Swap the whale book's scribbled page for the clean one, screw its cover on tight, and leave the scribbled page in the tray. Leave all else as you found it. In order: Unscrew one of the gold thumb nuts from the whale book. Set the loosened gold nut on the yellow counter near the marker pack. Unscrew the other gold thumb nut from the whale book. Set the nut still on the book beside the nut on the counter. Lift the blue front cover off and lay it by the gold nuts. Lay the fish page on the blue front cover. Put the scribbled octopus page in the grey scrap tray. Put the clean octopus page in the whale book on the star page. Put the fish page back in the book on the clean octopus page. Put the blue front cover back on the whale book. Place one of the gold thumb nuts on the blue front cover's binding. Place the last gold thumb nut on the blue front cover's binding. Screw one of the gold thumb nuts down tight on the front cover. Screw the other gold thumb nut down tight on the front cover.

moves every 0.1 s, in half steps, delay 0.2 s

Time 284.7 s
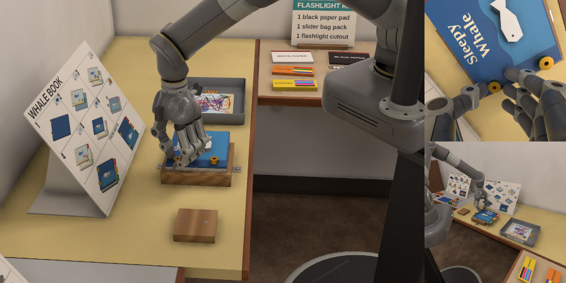C531 R481679535500600500592500460022t500477675i530523678m500522678r470523678e549550494

R500500500500386500500
R499500502500386500500
R499500502500388500500
R500502500500388500500t500505500i500495500m500495500r500496500
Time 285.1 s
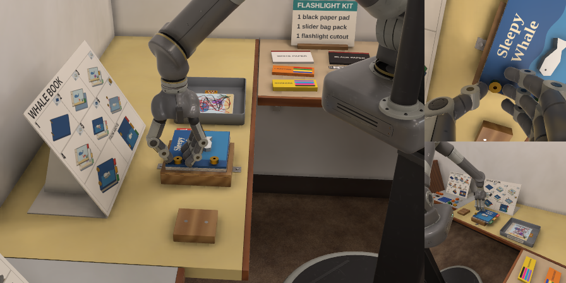C531 R481679535500600500589500546023t500476676i530523678m500522678r470522678e547542506

R500502500500388500500
R499500502500410500500t500501500i500499500m500499500r500499500
R500498500500456500500t500502499i500501500m500499499
R500500500t500505497i500500499m500497498r500499499
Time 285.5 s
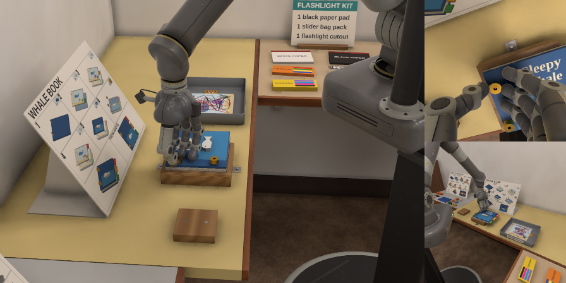C531 R481679535500600500528500596018t500478676i530519678m500520679r470519678e546538517

Rt500509497i500496499m500494498r500495499
hold
R502500501500522500500t500503500i500499500m500496499r500499500
R502502501500568500500e503514464
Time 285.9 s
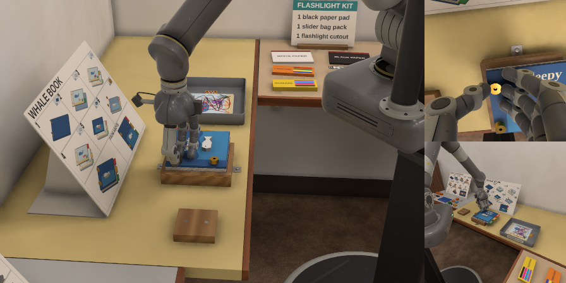C531 R480679535500600500524500597014t500481674i530518677m500519678r470517677e546537517

R502502501500580500500
R502502501500544500500
hold
R500502500500502500500
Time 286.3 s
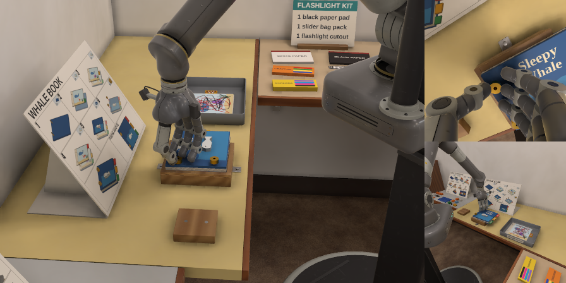C531 R481679535500600500562500578014t500481675i530517677m500519678r470517677e546540511

hold
Ri500499500
R502502501500522500500
R502504501500568500500
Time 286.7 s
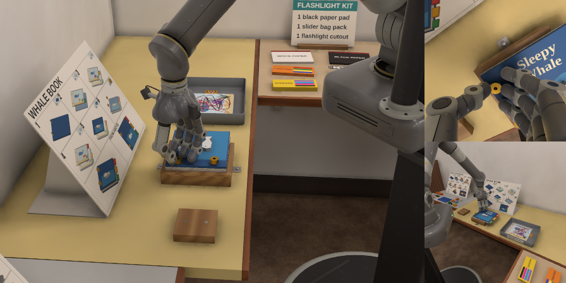C531 R481679535500600500563500578014t500481675i530517677m500519678r470517677e546540511

R503504499498580499500
R501502498500546500500
hold
hold
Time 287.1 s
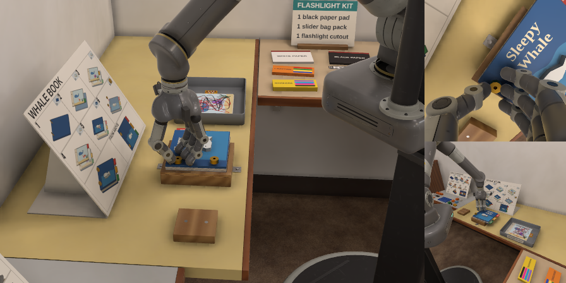C531 R481679535500600500589500546014t500481675i530517677m500519678r470517677e547542507

R500504500500548500500r500499500
R500504500500590500500
R501502498500564500500
R503502499500522500500
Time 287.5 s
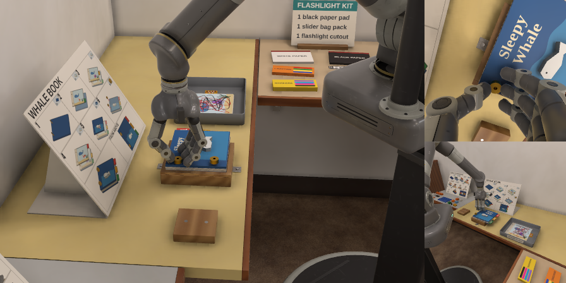C531 R481679535499600500598500520014t500481675i530517677m500519678r470517677e547543504

Rt500503499
hold
Rt500502499m500497500
Rt500501500m500499500
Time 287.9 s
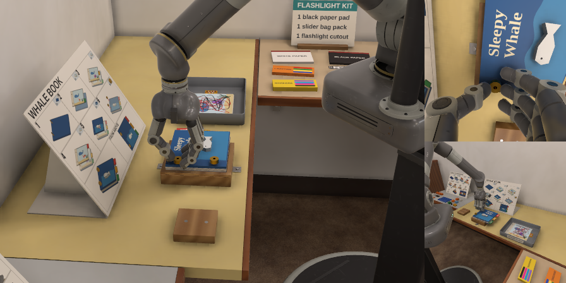C531 R481679535499600500600501501014t500481675i530517677m500519678r470517677e548546500

Rt500499500i500501500m500501500r500501500
Rt500498500i500503500m500502500r500503500
Rt500496500i500504500m500504500r500504500
Rt500495500i500505500m500505500r500505500
R500502500t500494501i500505501r500505501
Rt500494501m500502500
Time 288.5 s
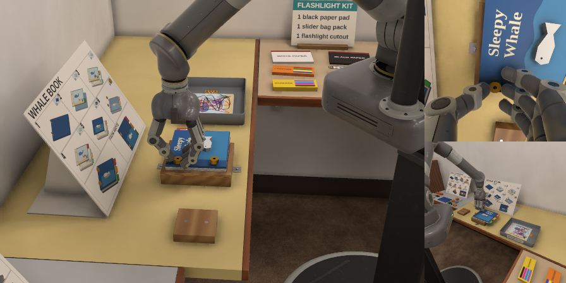C531 R481679535499600500600501501019t500478675i530519677m500521678r470519677e548546500

Rt500497500
Rt500498500m500501500r500502500
Ri500501500
hold
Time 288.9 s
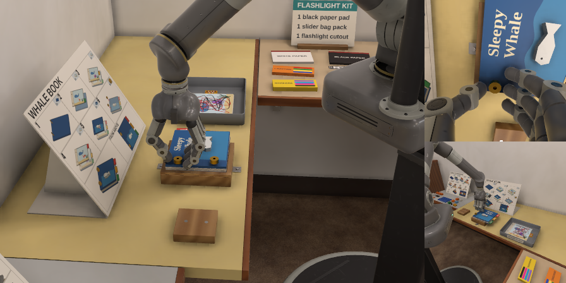C531 R481679534500600500600500501028t500473676i530524678m500524678r470524678e548546500

hold
R500492500500456500500
R500484500500410500500
R501482503500396500500
R502482501501394498500
R503484499501394498500
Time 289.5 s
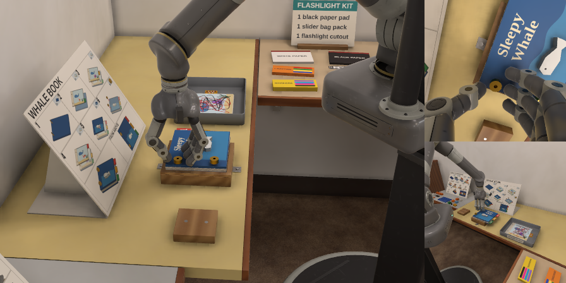C531 R481678534499600500594500535028t500473676i530524678m500525678r470525678e548542504

R506484501498396499500
R513486501498396499500
R516490498500396500500e509476539
R516496498500396500500e508480536
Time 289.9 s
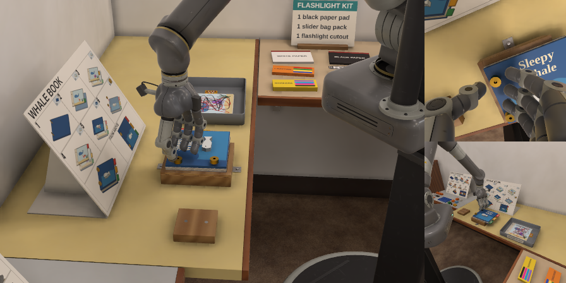C531 R482674535500600500538500592028t500473676i530524678m500525678r470525678e549535516

R516498498500396500500
R518498499500396500500
R520498500500396500500
R518500499500396500500
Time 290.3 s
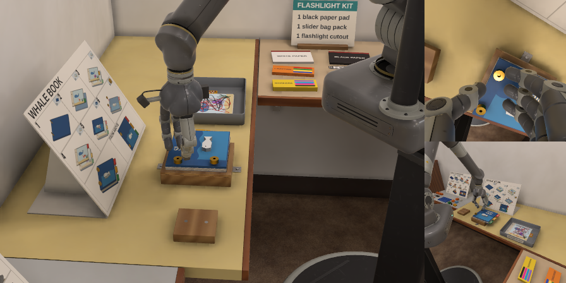C531 R485673534500600500459500591028t500473676i530524678m500525678r470525678e551530525

R518500499501396498500
R518500499499396497500
R518500499499396497500
R518500499500396500500
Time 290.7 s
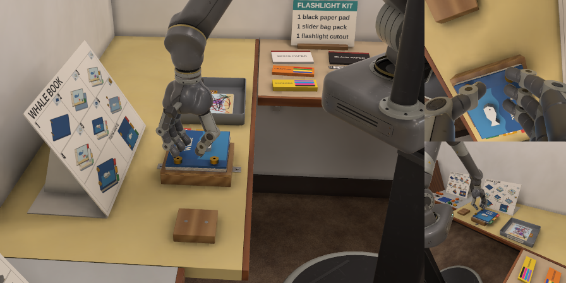C531 R489673534499600501405499532028t500473676i530524678m500525678r470525678e552527534

R516500498500396500500
R518500499500396500500e507496529
R518500499500396500500e507496529
R518500499500396500500e505496533
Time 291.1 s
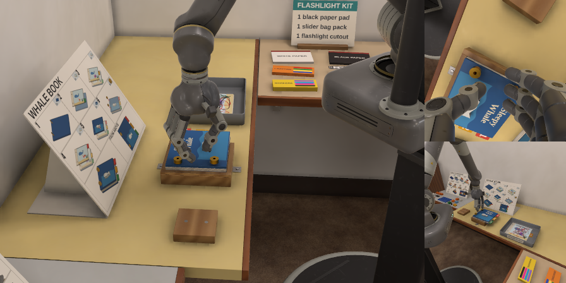C531 R493673534500600500412500453028t500473676i530524678m500525678r470525678e553525543

R518498499500396500500
R518500499501396498500
R518500499501394498500
R518500499500396500500
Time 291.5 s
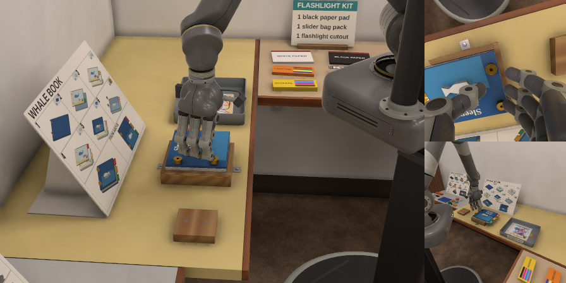C531 R497673533499600500474500403028t500473676i530524678m500525678r470525678e554524550

R518500499500396500500
R516500498500396500500
R516500498501402498500
R512500499501440498500
